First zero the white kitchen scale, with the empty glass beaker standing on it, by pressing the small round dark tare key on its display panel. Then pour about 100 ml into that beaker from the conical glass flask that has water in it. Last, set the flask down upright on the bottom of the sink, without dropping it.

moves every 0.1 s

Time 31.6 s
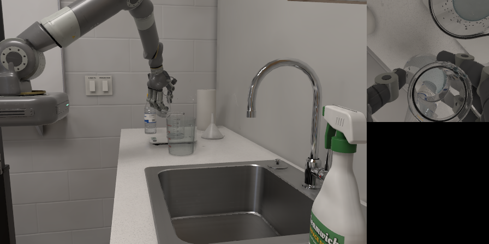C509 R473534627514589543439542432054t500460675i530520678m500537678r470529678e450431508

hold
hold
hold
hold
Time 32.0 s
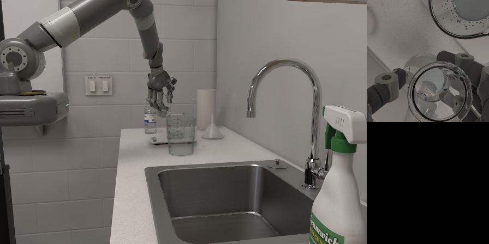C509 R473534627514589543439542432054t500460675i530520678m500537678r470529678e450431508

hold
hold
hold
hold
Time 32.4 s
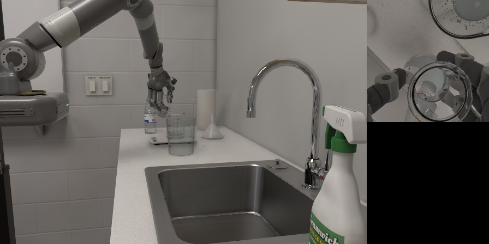C509 R473534627514589543439542433054t500460675i530520678m500537678r470529678e450431508

hold
hold
hold
hold
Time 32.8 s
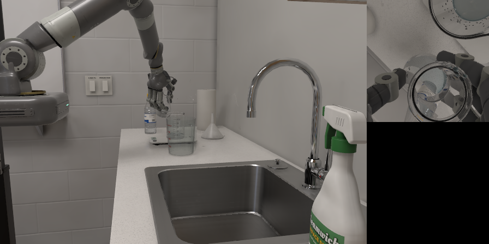C509 R473534627514589543439542432054t500460675i530520678m500537678r470529678e450431508

hold
hold
hold
hold
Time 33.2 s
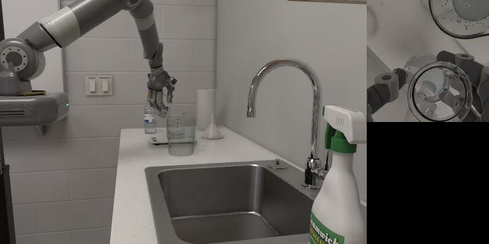C509 R473534627514589543439542433054t500460675i530520678m500537678r470529678e450431508

hold
hold
hold
hold
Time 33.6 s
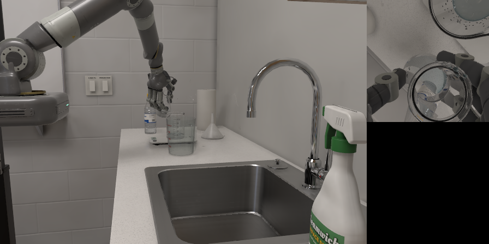C509 R473534627514589543439542432054t500460675i530520678m500537678r470529678e450431508

hold
hold
hold
hold
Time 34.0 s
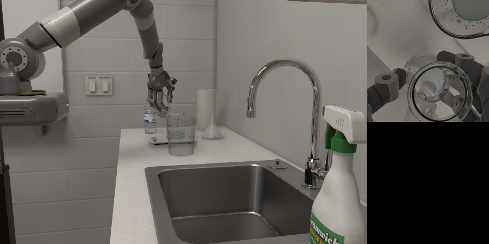C509 R473534627514589543439542432054t500460675i530520678m500537678r470529678e450431508

hold
hold
hold
hold
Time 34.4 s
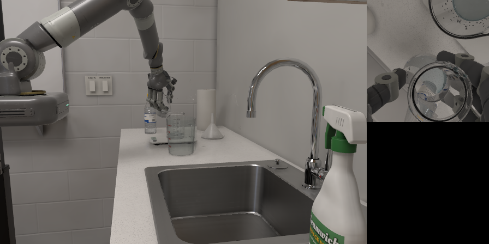C509 R473534627514589543439542432054t500460675i530520678m500537678r470529678e450431508

hold
hold
hold
hold
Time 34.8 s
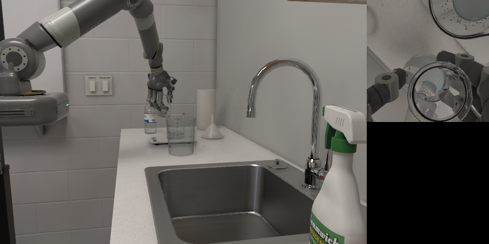C509 R473534627514589543439542432054t500460675i530520678m500537678r470529678e450431508

hold
hold
R500499500503501502500
R501499501506501505500
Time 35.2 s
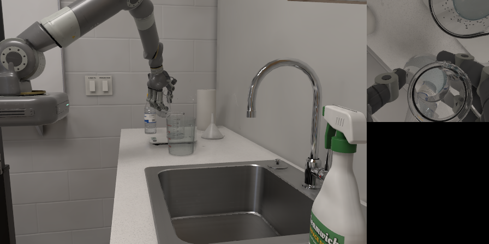C509 R473534627513589545438543434054t500460675i530520678m500537678r470529678e451431507

R503498501509501508500
R504497502511502509500
R504497502512502510500
R504497502512501510500
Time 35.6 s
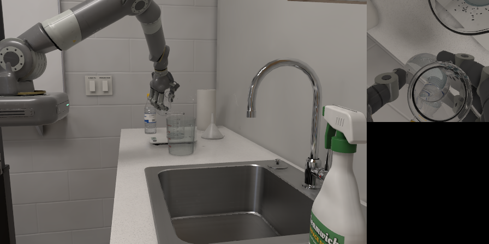C509 R474533628503582557431543442054t500460675i530520678m500537678r470529678e458438499

R505497500512501509500
R506497500512501509500
R505497500512501510500
R506497500512502510500
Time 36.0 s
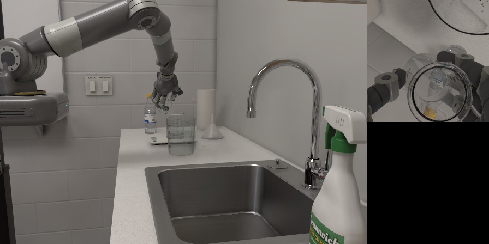C509 R476531629493570571424542451054t500460675i530520678m500537678r470529678e466451487

R507497499512502510500
R506497498511501510500
R506497498511501509500
R506498499510501508500
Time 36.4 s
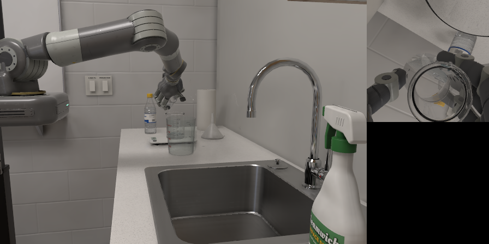C509 R479530629486556582417538460054t500460675i530520678m500537678r470529678e471469477

R505499499508501506500
R503499499506501504500
R501499499
R500499499501500501500
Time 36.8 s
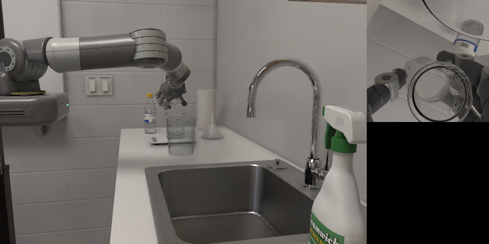C509 R480529629484547586414536464054t500460675i530520678m500537678r470529678e472480473

hold
hold
hold
hold
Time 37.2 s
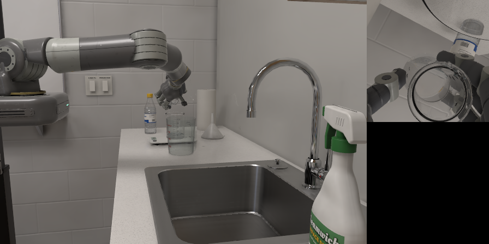C509 R480529629483547587414536464054t500460675i530520678m500537678r470529678e472480473

hold
hold
hold
hold
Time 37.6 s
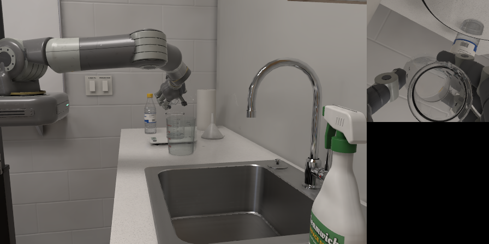C509 R480529629483547587414536464054t500460675i530520678m500537678r470529678e472480473

hold
hold
hold
hold
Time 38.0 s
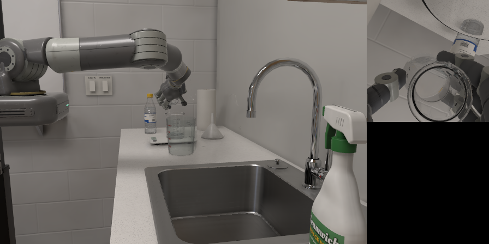C509 R480529629483547587414536464054t500460675i530520678m500537678r470529678e472480473

hold
hold
hold
hold
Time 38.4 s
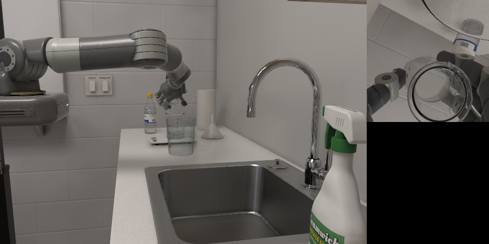C509 R480529629483547587414536464054t500460675i530520678m500537678r470529678e472480473

hold
hold
hold
hold
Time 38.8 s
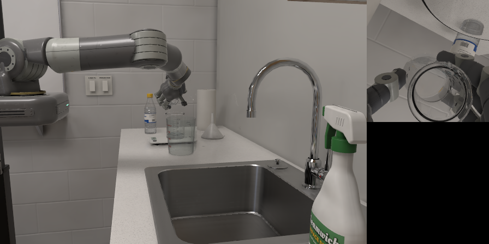C509 R480529629483547587414536464054t500460675i530520678m500537678r470529678e472480473

hold
hold
hold
hold
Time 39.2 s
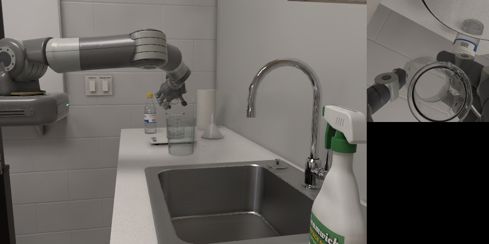C509 R480529629483547587414536464054t500460675i530520678m500537678r470529678e472480473

hold
hold
hold
hold
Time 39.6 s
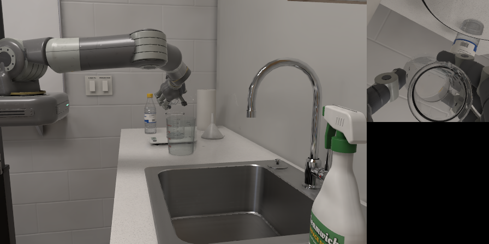C509 R480529629483547587414536464054t500460675i530520678m500537678r470529678e472480473

hold
hold
hold
hold
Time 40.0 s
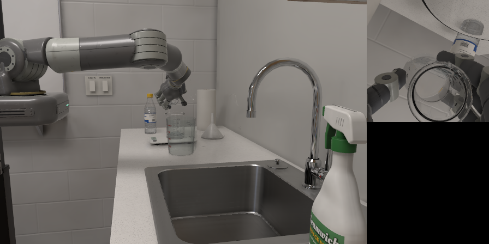C509 R480529629483547587414536464054t500460675i530520678m500537678r470529678e472480473

hold
hold
hold
hold
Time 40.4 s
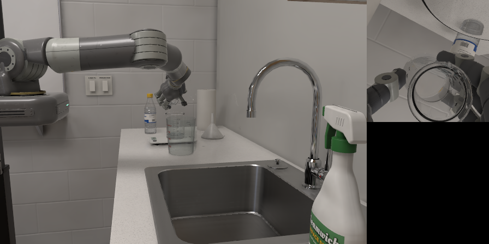C509 R480529629483547587414536464054t500460675i530520678m500537678r470529678e472480473

hold
hold
R500499499503500502500
R501498499506501503500
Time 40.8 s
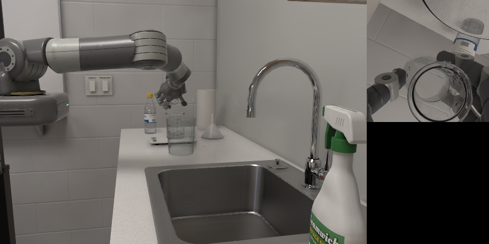C509 R480529629483546587413535464054t500460675i530520678m500537678r470529678e472482472

R501497498507501503500
R500496498507500503500
R500496498508500502500
R501495498508500502500
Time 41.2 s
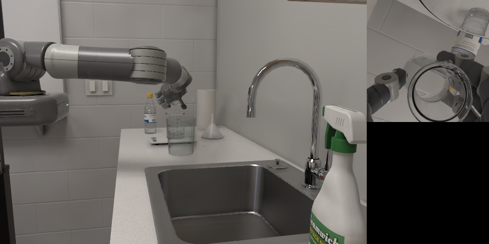C509 R481527628482535592412536469054t500460675i530520678m500537678r470529678e472494468

R501495497506500502500
R501496498504500501500
hold
hold
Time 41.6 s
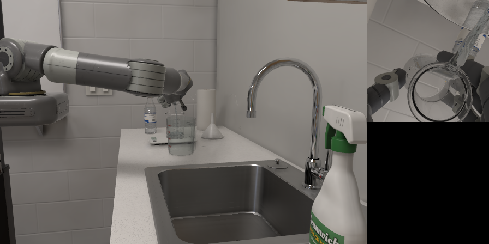C509 R481526627481529594411536471054t500460675i530520678m500537678r470529678e471501466

hold
hold
hold
hold
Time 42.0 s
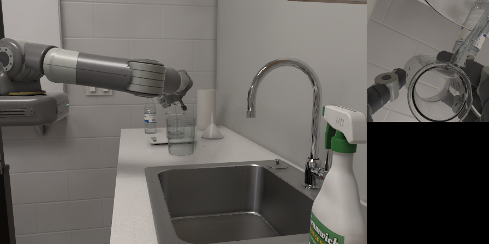C509 R481526627481529594411536471054t500460675i530520678m500537678r470529678e471501466

hold
hold
hold
hold
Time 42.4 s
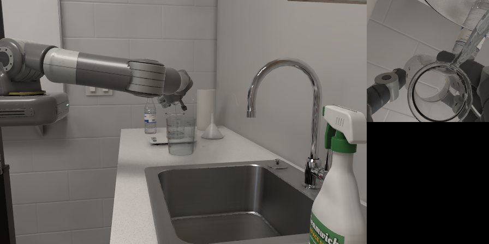C509 R481526627481529594411536471054t500460675i530520678m500537678r470529678e471501466

hold
hold
hold
hold
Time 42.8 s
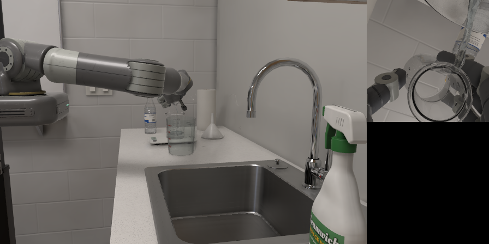C509 R481526627481529594411536471054t500460675i530520678m500537678r470529678e471501466

hold
R500500500499500500500
R499504502493500498500
R498508504486500496500
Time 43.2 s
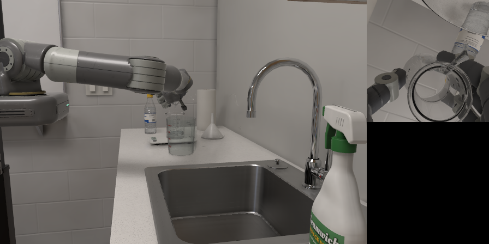C509 R481527628481534592412535469054t500460675i530520678m500537678r470529678e472496468

R498507505483500495500
R498504503483500494500
R496502501484499491500
R493501501486498489500
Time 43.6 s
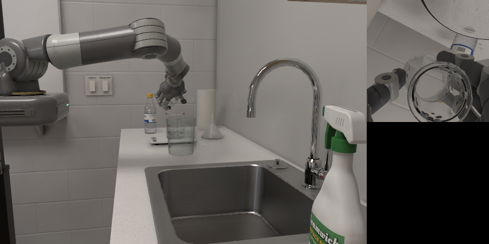C509 R480530629485557581415535460054t500460675i530520678m500537678r470529678e471470478

R491501501487498489500
R491502500487498489500
R492502500488498488500
R493502499488497488500
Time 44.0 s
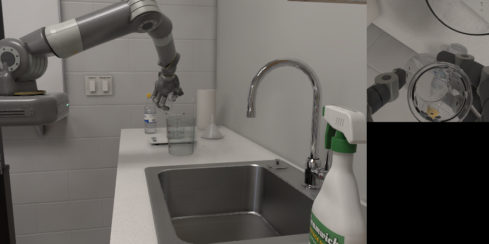C509 R476532629494573568424541450054t500460675i530520678m500537678r470529678e465449489

R493501498487497489500e478463529
R494501498487498489500e476465530
R494501498488498488500e477471528
R495502497488498489500
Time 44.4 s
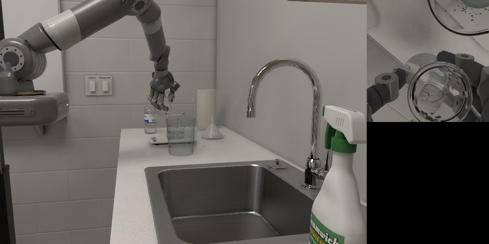C509 R474533628506584553433543439054t500460675i530520678m500537678r470529678e456435502

R497501497490498491500
R498500498492499493500
R499499498495500496500
hold
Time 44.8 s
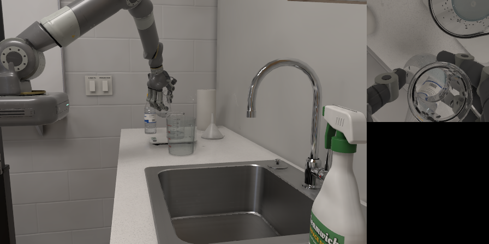C509 R473533627514589543439542433054t500460675i530520678m500537678r470529678e450430508

hold
hold
hold
hold
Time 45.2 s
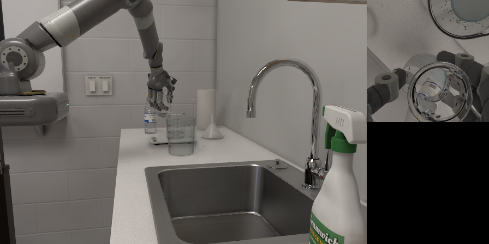C509 R473533627514589543439542433054t500460675i530520678m500537678r470529678e450430509

hold
hold
hold
hold
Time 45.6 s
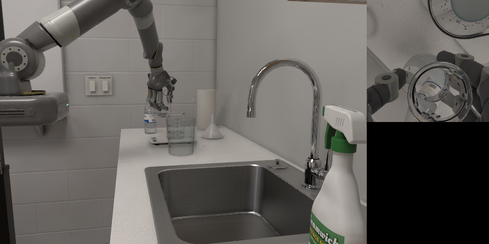C509 R473534627514589543439542433054t500460675i530520678m500537678r470529678e450430509

hold
hold
hold
hold
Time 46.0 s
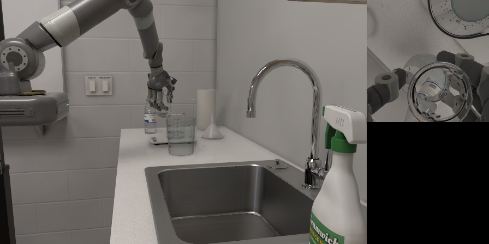C509 R473534627514589543439542433054t500460675i530520678m500537678r470529678e450430509

hold
hold
hold
hold
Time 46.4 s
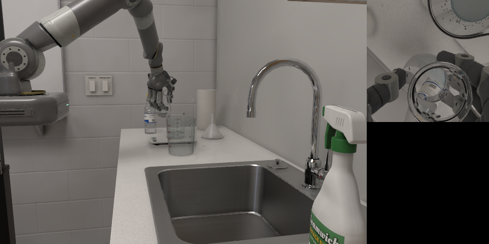C509 R473534627514589543439542433054t500460675i530520678m500537678r470529678e450430509

hold
hold
hold
hold
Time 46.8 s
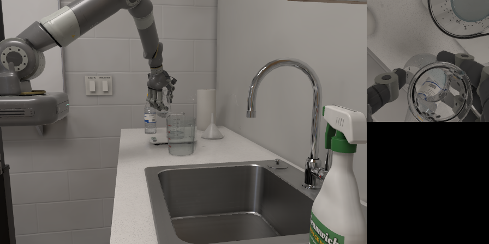C509 R473534627514589543439542433054t500460675i530520678m500537678r470529678e450430509

hold
hold
hold
hold
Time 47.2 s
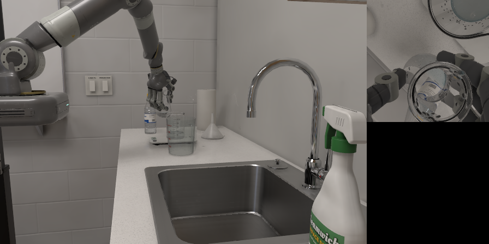C509 R473534627514589543439542433054t500460675i530520678m500537678r470529678e450430509

hold
hold
hold
hold
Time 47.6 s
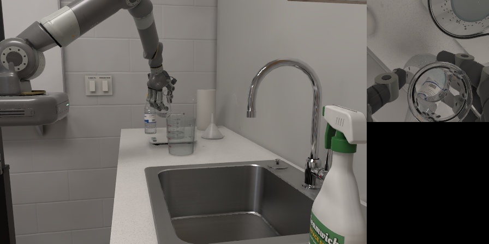C509 R473534627514589543439542433054t500460675i530520678m500537678r470529678e450430509

hold
hold
hold
hold
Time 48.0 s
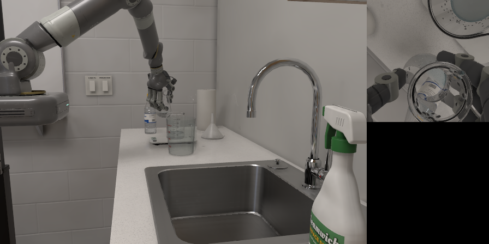C509 R473534627514589543439542433054t500460675i530520678m500537678r470529678e450430509

hold
hold
hold
hold
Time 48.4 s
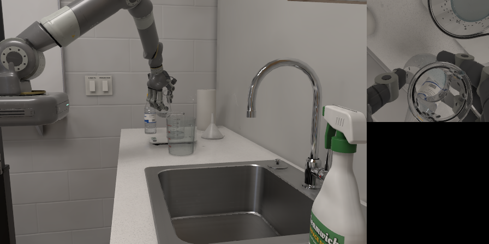C509 R473534627514589543439542433054t500460675i530520678m500537678r470529678e450430509

hold
hold
hold
hold
